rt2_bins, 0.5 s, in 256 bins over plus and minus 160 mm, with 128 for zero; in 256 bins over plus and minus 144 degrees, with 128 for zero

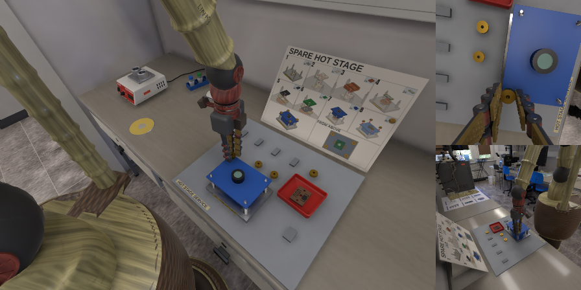R 214 417 110, 0 0 -100, -32 -95 0, 22. Base. Camera 335 0 615, -25 64 -73, 96 25 -10

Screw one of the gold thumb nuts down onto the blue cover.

0 127 128 127 128 128 75 219 128 128 128
